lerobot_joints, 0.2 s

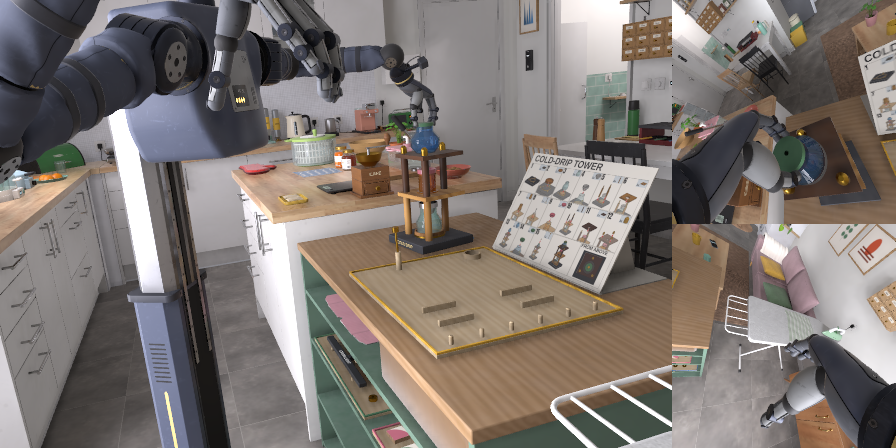R joints -18 69 60 116 81 -98 8, 374 -500 499, 0 0 -100, 100 0 0, 96, tips 15 -12 123, 21 106 124, 4 106 125, -13 107 122, -28 104 102. L joints 85 103 -87 98 61 -65 56, 395 675 376, 0 0 -100, -59 -81 0, 54, tips 16 -12 124, 24 -80 126, 6 -80 125, -10 -42 56, -22 -42 51. Torso joints 875. Base. Camera 564 -992 496, -27 93 -24, 96 25 -9
{"right_j1.pos": -17.9, "right_j2.pos": 69.3, "right_j3.pos": 60.0, "right_j4.pos": 116.5, "right_j5.pos": 81.0, "right_j6.pos": -98.1, "right_j7.pos": 8.3, "right_grip.pos": 100, "right_thumb_x.pos": 14.9, "right_thumb_y.pos": -12.0, "right_thumb_z.pos": 123.1, "right_index_x.pos": 21.1, "right_index_y.pos": 105.7, "right_index_z.pos": 124.2, "right_middle_x.pos": 3.9, "right_middle_y.pos": 106.3, "right_middle_z.pos": 125.3, "right_ring_x.pos": -12.5, "right_ring_y.pos": 106.7, "right_ring_z.pos": 121.6, "right_little_x.pos": -28.2, "right_little_y.pos": 104.4, "right_little_z.pos": 102.2, "left_j1.pos": 84.7, "left_j2.pos": 103.1, "left_j3.pos": -86.6, "left_j4.pos": 97.8, "left_j5.pos": 61.2, "left_j6.pos": -65.0, "left_j7.pos": 55.8, "left_grip.pos": 56, "left_thumb_x.pos": 15.6, "left_thumb_y.pos": -11.6, "left_thumb_z.pos": 124.5, "left_index_x.pos": 24.0, "left_index_y.pos": -80.1, "left_index_z.pos": 125.6, "left_middle_x.pos": 6.2, "left_middle_y.pos": -80.1, "left_middle_z.pos": 125.2, "left_ring_x.pos": -10.0, "left_ring_y.pos": -42.4, "left_ring_z.pos": 55.9, "left_little_x.pos": -21.7, "left_little_y.pos": -42.2, "left_little_z.pos": 50.5, "t1.pos": 875.0, "forward.pos": 0.0, "left.pos": 0.0, "turn_left.pos": 0.0}

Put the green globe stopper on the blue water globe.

{"right_j1.pos": -17.9, "right_j2.pos": 69.3, "right_j3.pos": 60.0, "right_j4.pos": 116.5, "right_j5.pos": 81.0, "right_j6.pos": -98.1, "right_j7.pos": 8.3, "right_grip.pos": 100, "right_thumb_x.pos": 14.9, "right_thumb_y.pos": -12.0, "right_thumb_z.pos": 123.1, "right_index_x.pos": 21.1, "right_index_y.pos": 105.6, "right_index_z.pos": 124.2, "right_middle_x.pos": 3.9, "right_middle_y.pos": 106.3, "right_middle_z.pos": 125.3, "right_ring_x.pos": -12.6, "right_ring_y.pos": 106.7, "right_ring_z.pos": 121.6, "right_little_x.pos": -28.2, "right_little_y.pos": 104.3, "right_little_z.pos": 102.2, "left_j1.pos": 84.8, "left_j2.pos": 103.1, "left_j3.pos": -86.2, "left_j4.pos": 97.8, "left_j5.pos": 61.4, "left_j6.pos": -65.4, "left_j7.pos": 55.5, "left_grip.pos": 63, "left_thumb_x.pos": 15.5, "left_thumb_y.pos": -7.6, "left_thumb_z.pos": 124.5, "left_index_x.pos": 24.0, "left_index_y.pos": -84.1, "left_index_z.pos": 125.6, "left_middle_x.pos": 6.2, "left_middle_y.pos": -84.1, "left_middle_z.pos": 125.2, "left_ring_x.pos": -10.5, "left_ring_y.pos": -42.0, "left_ring_z.pos": 56.5, "left_little_x.pos": -21.3, "left_little_y.pos": -42.2, "left_little_z.pos": 50.5, "t1.pos": 875.0, "forward.pos": 0.0, "left.pos": 0.0, "turn_left.pos": 0.0}
